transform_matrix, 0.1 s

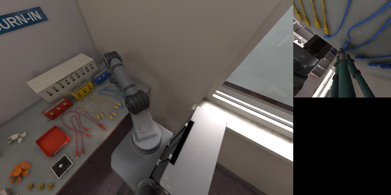R 396 -210 36, -75 21 -63, 60 -18 -78, 24. Base. Camera -18 110 724, 33 -47 -82, -82 -58 0
matrix: 0.280 0.599 -0.750 0.396 0.960 -0.180 0.215 -0.210 -0.006 -0.780 -0.626 0.036; gripper: 0.024
base: 0.000 0.000 0.000

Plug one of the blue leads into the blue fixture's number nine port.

matrix: 0.288 0.561 -0.776 0.384 0.957 -0.169 0.234 -0.209 0.000 -0.811 -0.586 0.027
